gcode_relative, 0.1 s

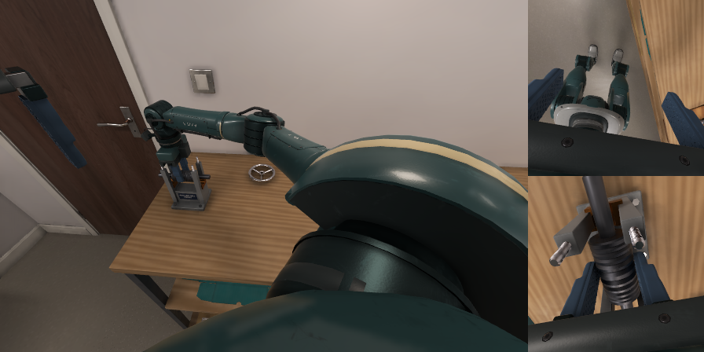R 600 -326 130, -2 -1 -100, 52 -85 0, 39. L 352 -32 444, 0 0 -100, 0 -100 0, 110. Base. Head -54 41. Camera 79 -69 572, 44 -61 -66, -81 -58 0

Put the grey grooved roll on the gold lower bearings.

T1 G91 G1 X0.0 Y0.3 Z-2.4 A-0.1 B0.1 C0.0 S23.6
